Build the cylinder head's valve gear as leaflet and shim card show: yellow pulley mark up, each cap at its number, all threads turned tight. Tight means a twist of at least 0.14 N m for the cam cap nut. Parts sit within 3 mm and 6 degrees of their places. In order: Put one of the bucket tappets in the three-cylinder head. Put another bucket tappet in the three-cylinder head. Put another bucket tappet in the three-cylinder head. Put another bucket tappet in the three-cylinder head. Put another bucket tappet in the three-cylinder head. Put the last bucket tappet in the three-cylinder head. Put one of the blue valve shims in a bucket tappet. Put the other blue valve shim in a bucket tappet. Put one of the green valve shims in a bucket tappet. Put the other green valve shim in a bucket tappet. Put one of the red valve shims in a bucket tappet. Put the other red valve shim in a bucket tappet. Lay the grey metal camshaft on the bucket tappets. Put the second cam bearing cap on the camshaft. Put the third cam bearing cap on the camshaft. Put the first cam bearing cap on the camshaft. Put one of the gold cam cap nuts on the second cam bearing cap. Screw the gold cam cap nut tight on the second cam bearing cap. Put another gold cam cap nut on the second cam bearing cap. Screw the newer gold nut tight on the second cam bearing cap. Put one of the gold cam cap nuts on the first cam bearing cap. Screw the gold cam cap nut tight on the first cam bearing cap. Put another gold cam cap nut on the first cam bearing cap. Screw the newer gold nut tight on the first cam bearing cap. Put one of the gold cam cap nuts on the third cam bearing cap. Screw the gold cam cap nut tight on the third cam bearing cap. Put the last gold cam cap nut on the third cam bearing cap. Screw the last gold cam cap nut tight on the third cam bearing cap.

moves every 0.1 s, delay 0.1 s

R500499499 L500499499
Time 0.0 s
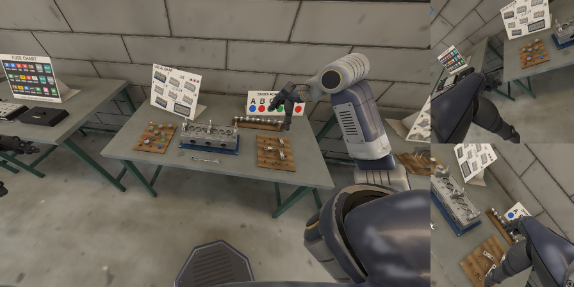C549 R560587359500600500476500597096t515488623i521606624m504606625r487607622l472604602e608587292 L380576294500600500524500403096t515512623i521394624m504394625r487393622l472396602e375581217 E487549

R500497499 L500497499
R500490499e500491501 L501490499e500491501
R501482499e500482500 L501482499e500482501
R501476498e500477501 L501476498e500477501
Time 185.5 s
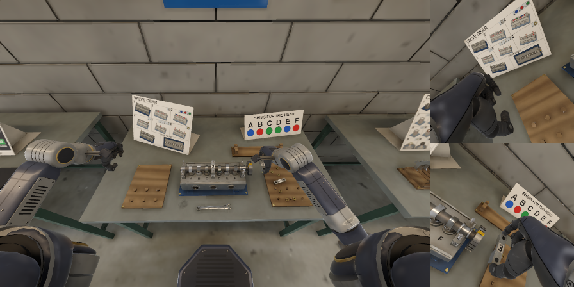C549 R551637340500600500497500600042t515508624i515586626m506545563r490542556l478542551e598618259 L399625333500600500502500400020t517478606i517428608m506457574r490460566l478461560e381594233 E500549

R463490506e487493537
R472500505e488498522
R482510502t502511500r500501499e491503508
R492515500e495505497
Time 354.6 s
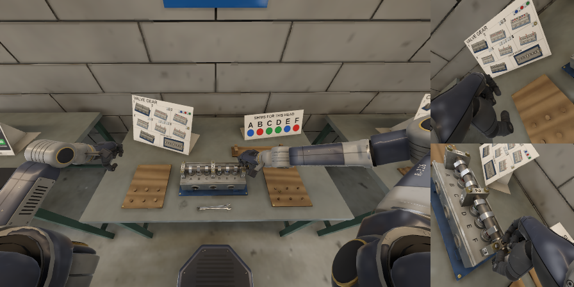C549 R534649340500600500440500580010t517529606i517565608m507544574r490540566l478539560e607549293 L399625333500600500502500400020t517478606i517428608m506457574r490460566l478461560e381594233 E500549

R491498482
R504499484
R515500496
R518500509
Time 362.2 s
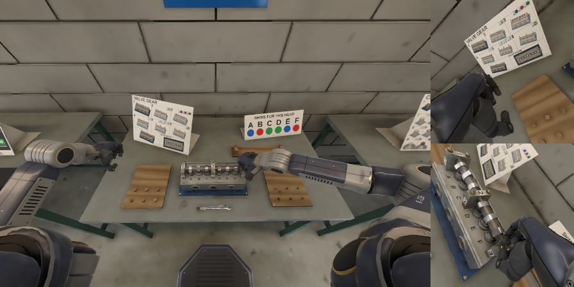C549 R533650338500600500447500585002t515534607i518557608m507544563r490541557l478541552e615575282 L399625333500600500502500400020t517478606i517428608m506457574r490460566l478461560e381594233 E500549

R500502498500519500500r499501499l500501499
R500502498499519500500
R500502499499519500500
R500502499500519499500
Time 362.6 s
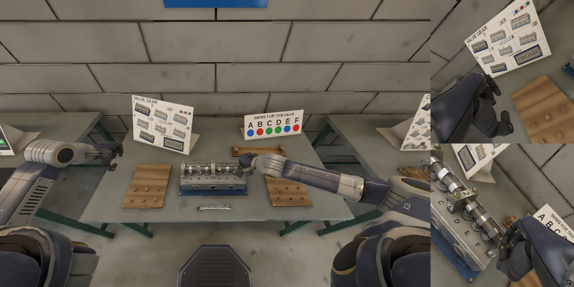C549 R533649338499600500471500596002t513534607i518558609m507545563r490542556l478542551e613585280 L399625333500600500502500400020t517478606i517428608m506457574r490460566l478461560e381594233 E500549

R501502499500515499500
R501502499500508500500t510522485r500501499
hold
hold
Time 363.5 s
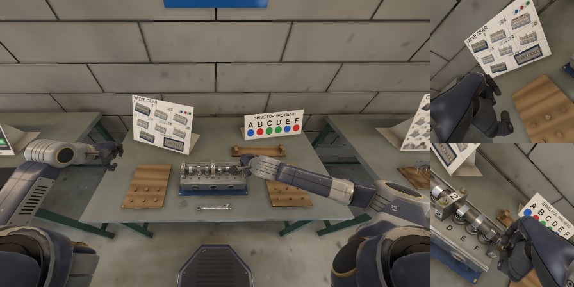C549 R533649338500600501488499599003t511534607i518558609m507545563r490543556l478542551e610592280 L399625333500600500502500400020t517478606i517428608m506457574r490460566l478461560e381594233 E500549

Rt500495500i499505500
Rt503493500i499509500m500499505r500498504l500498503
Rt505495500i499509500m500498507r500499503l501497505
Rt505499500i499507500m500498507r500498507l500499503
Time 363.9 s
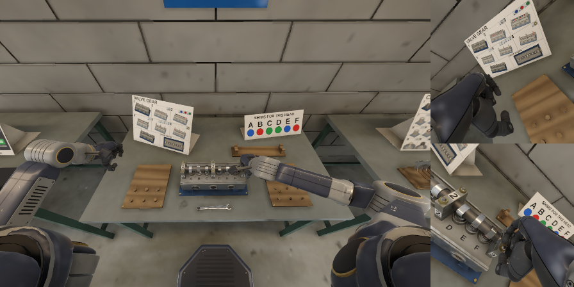C549 R533650338500600500488500599013t513527607i518565608m507544566r490541558l478541553e609592280 L399625333500600500502500400020t517478606i517428608m506457574r490460566l478461560e381594233 E500549

Rt503502500i499504500m500500506r500499504l501499505
R500499499
R500492499m500501503r500500502l501499504
R502484498i500499501r500500502e503489504
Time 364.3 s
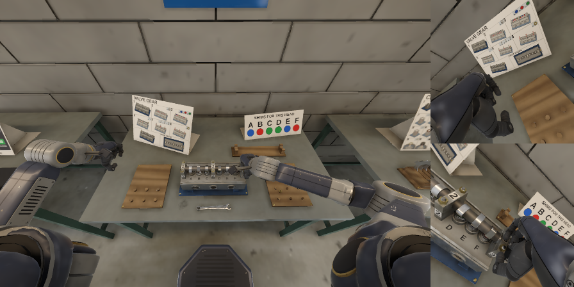C549 R533649337500600500488500599014t517528607i517570607m507543573r490540563l479539558e609592280 L399625333500600500502500400020t517478606i517428608m506457574r490460566l478461560e381594233 E500549

R507479497i500497500r500500502
R513478497500501500500i500496500r500500502
R521484495500502500500
R528492493500503500500i500499500
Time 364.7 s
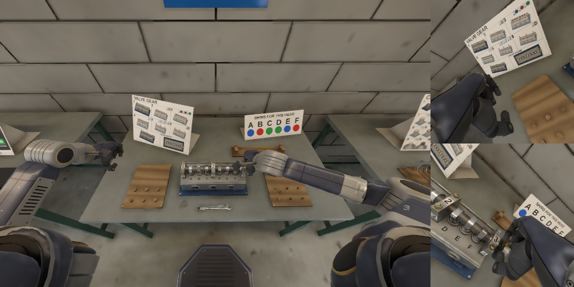C549 R537641337500600501489499599012t517528607i517567608m507543574r490540565l479539560e612587280 L399625333500600500502500400020t517478606i517428608m506457574r490460566l478461560e382594233 E500549

R529501492499503500500
R528508493500502500500e513494475
R532517493500502500500
R536524492500504500500
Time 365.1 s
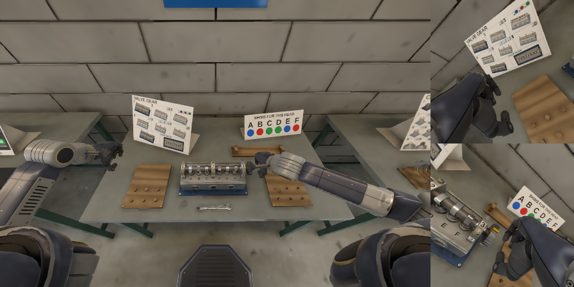C549 R549642334500600500493500600012t517528607i517566608m507543574r490540566l479539560e619584269 L399625333500600500502500400020t517478606i517428608m506457574r490460566l478461560e381594233 E500549

R538528491500505500500
R539529491500504500500e506502466
R540530491500504500500e505499470
R539530491500504500500e503500473
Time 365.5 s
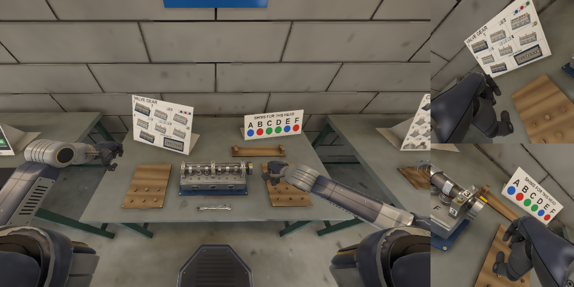C549 R566655331500600500499500600012t517528607i517566608m507543574r490540566l479539560e622585253 L399625333500600500502500400020t517478606i517428608m506457574r490460566l478461560e381594233 E500549

R538529491500503500500e501501476
R535529491500503500500e499503480
R527529493500503500500e497507487
R518528495e495512493
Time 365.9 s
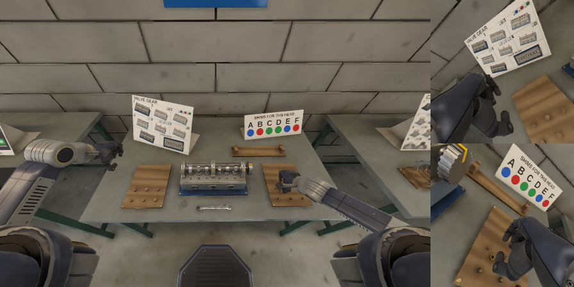C549 R582668328500600500504500600012t517528607i517566608m507543574r490540566l479539560e623586242 L399625333500600500502500400020t517478606i517428608m506457574r490460566l478461560e381594233 E500549

R509524497e494514496
R502518499e495512499
R500509500e497507501
Re499503500
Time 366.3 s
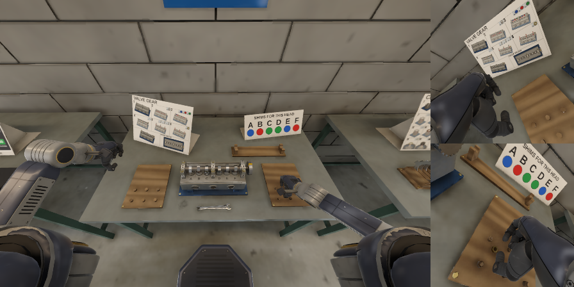C549 R585678327500600500505500600012t517528607i517566608m507543574r490540566l479539560e621591240 L399625333500600500502500400020t517478606i517428608m506457574r490460566l478461560e381594233 E500549

hold
hold
hold
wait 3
R499506499
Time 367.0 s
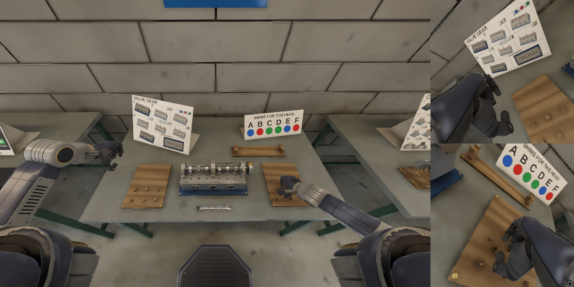C549 R585678327500600500505500600012t517528607i517566608m507543574r490540566l479539560e621591240 L399625333500600500502500400020t517478606i517428608m506457574r490460566l478461560e381594233 E500549

R498513499501500500500
R499515499
R500513499e496507502
R500508499
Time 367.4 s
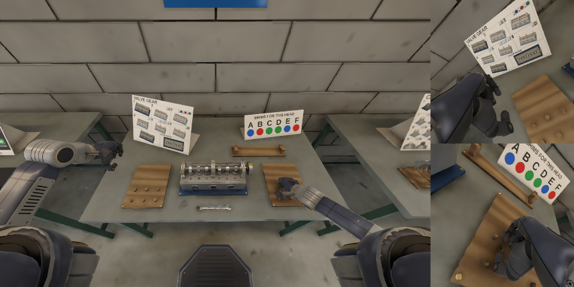C549 R585683327500600500505500600012t517528607i517566608m507543574r490540566l479539560e619595240 L399625333500600500502500400020t517478606i517428608m506457574r490460566l478461560e381594233 E500549

hold
hold
Rt501504500i501496501
hold
Ri500495500
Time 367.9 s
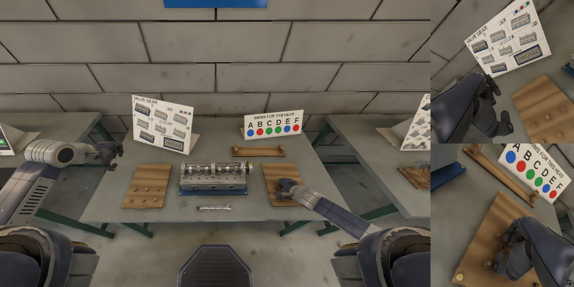C549 R585684327500600501505499600009t517530607i518564608m507543574r490540566l479539560e618596240 L399625333500600500502500400020t517478606i517428608m506457574r490460566l478461560e381594234 E500549

Rt500502500i500495500
Rt500502500i500495500
Rt500502500i501495500
Rt500499499i500499499
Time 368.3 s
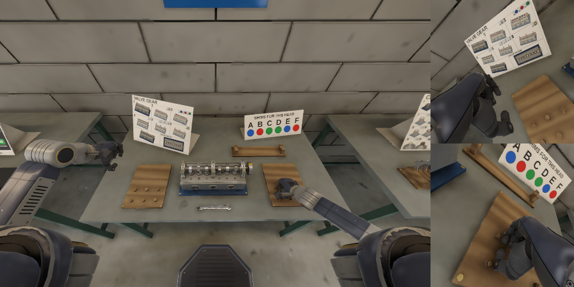C549 R585684327500600501505499600004t518532607i518559608m507543574r490540566l479539560e618596240 L399625333500600500502500400020t517478606i517428608m506457574r490460566l478461560e381594234 E500549

Rt500502498i500498498m500500499r500500499l500501499
Rt501505497i501496497m500500497r500500497l501500497
Rl501500497
R501499499t500505498i501494498m500500497r500500497l501500497
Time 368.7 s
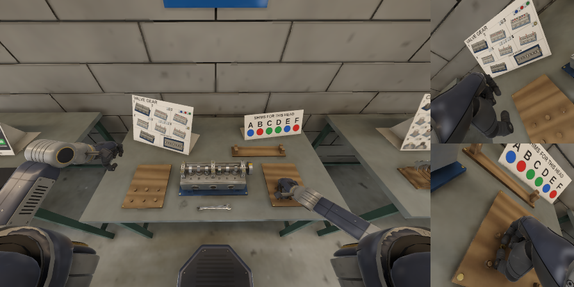C549 R585685327500600500505500600003t518533606i518559607m507544572r490540564l479539558e618596240 L399625333500600500502500400020t517478606i517428608m506457574r490460566l478461560e381594233 E500549

R501495499m500500497r500500497l501500497
R500489499t500505498m500500497
R498483500m500500497r500500497l500500498
R496478501500501500500
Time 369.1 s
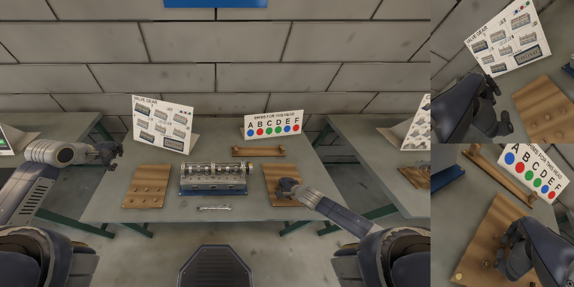C549 R585681327500600500505500600003t518533606i518558608m507544568r490540560l480539555e619595240 L399625333500600500502500400020t517478606i517428608m506457574r490460566l478461560e381594233 E500549

R491475503500505500500m500500497r500501497l500501498
R485473506500509500500
R477470510500512500500m500500497l500501498e493514513
R469467513500515500500e489520524
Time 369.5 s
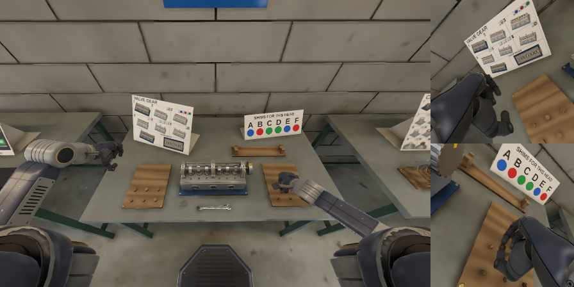C549 R580670329500600500515500599003t518533606i518558608m507544565r490541558l479540552e619594240 L399625333500600500502500400020t517478606i517428608m506457574r490460566l478461560e381594234 E500549

R466465515500517500500m500501498r499501499l500501499
R466465515500518500500
R468466514499518499500
R470469512499517499500r500502499l500501500e475513549
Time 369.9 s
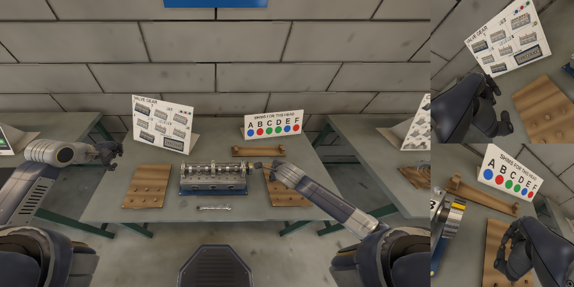C549 R565655336499600501540500592003t518533606i518558608m507545563r490541557l478541551e613604253 L399625333500600500502500400020t517478606i517428608m506457574r490460566l478461560e381594233 E500549

R475475510500515500500e477507544
R481481508500513500500
R485486506500510500500
R486487505500506500500
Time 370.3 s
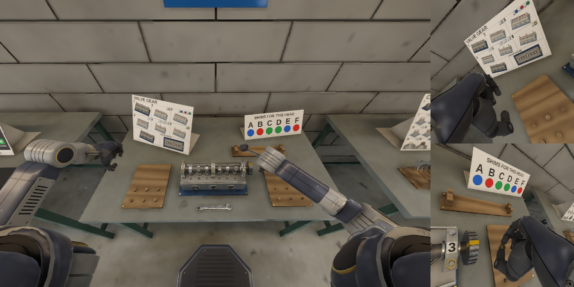C549 R555644340500600500559500581003t518533606i518558608m507545563r490543556l478542551e603608271 L399625333500600500502500400020t517478606i517428608m506457574r490460566l478461560e381594233 E500549

R484488506500506500500
R482488508500507499500
R481491508500507499500
R482495507500507500500
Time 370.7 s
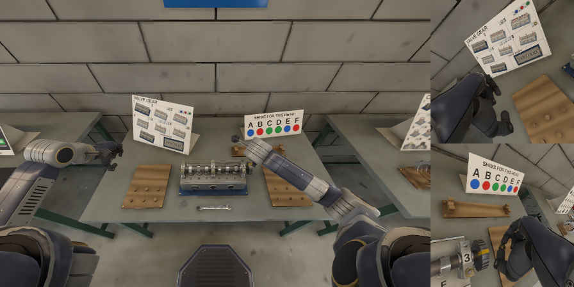C549 R547639344500600500567500575003t518533606i518558608m507545563r490543556l478542551e595608282 L399625333500600500502500400020t517478606i517428608m506457574r490460566l478461560e381594233 E500549

R483497507500508500500
R484497507501510500500e479495520
R483499507501511500500e478495519
R483503507500511501500
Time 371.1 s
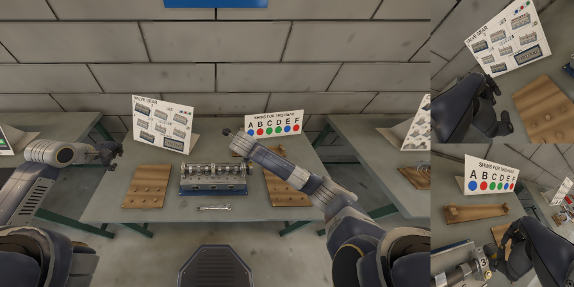C549 R539638347501600500576499565003t518533606i518558608m507545563r490543556l478542551e586607291 L399625333500600500502500400020t517478606i517428608m506457574r490460566l478461560e381594233 E500549

R486507505500507501500
R492511503500503500500
R497514501
R499515500
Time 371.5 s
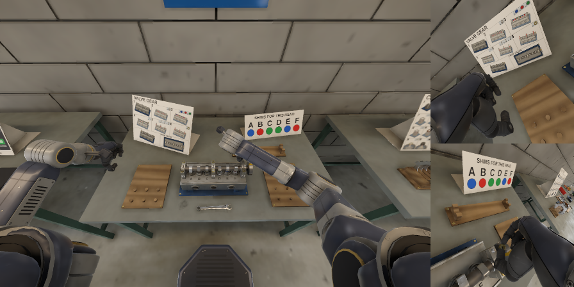C549 R534642349500600500582500558003t518533606i518558608m507545563r490543556l478542551e578607295 L399625333500600500502500400020t517478606i517428608m506457574r490460566l478461560e382594233 E500549

R501510499
hold
R501500499
hold
R501500499500501500500
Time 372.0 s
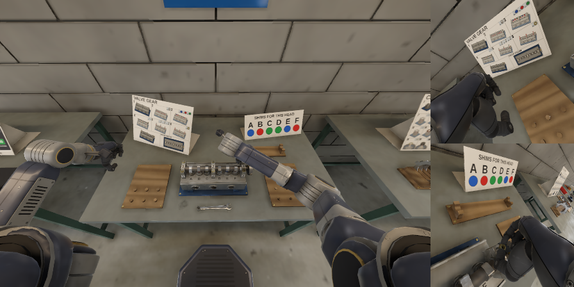C549 R534646350500600500582500558003t518533606i518558608m507545563r490543556l478542551e577609294 L399625333500600500502500400020t517478606i517428608m506457574r490460566l478461560e382594233 E500549

R501503499
R500506499
R500508499i501493496
R501507499
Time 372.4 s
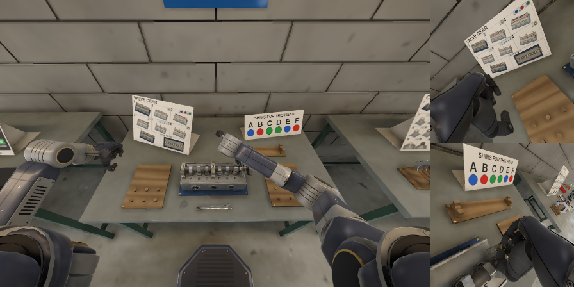C549 R533648349500600500582500557003t518533606i518558608m507545563r490543556l478542551e577609294 L399625333500600500502500400020t517478606i517428608m506457574r490460566l478461560e382594233 E500549

hold
R501502499
hold
hold
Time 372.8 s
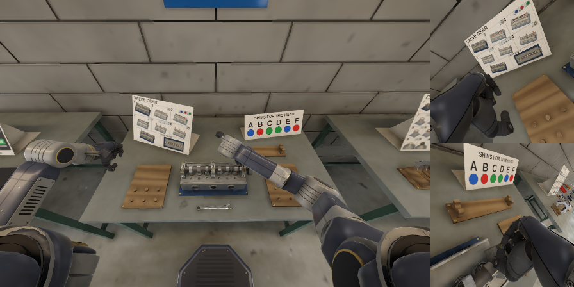C549 R533649350500600500582500557003t518533606i518558607m507545563r490543556l478542551e577610293 L399625333500600500502500400020t517478606i517428608m506457574r490460566l478461560e382594233 E500549

Rt500502499i501497499
Rt500500501i500499500
Rt500498500i500501500
Rt500496501i500503500
Rt500496500i500504500
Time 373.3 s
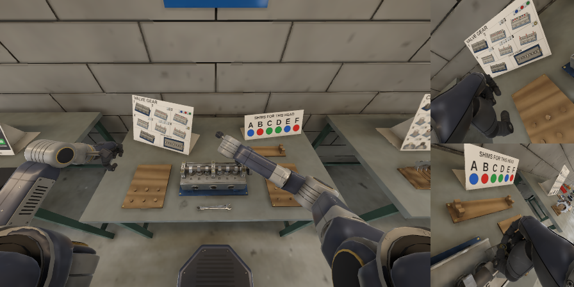C549 R533649350500600500582500557004t519532607i518558607m507545563r490543556l478542551e577610293 L399625333500600500502500400020t517478606i517428608m506457574r490460566l478461560e382594233 E500549

hold
Rt499500499i499503500m500499505r500498504l501498503
Rm500498507r500499503l500499503
R501498499500496500500m500498507r500498506l501498505
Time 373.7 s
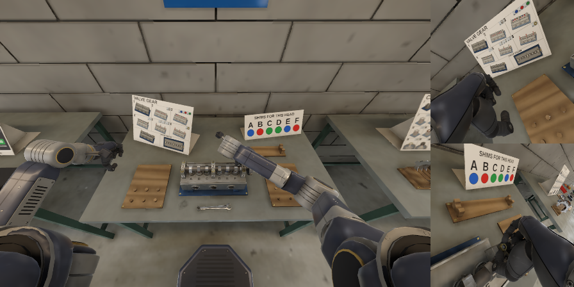C549 R533649349500600500582500557010t518529606i518563607m507544564r490542557l478541552e577610293 L399625333500600500502500400020t517478606i517428608m506457574r490460566l478461560e382594233 E500549

R501496498500489500500i500501500m499500506r500500504l500499503e511496498
R501496498501485500500m499501504r500500504e515496496
R501497499500484500500m500501503r500500502l500500502e515497494
R497499499500487501500r500500502
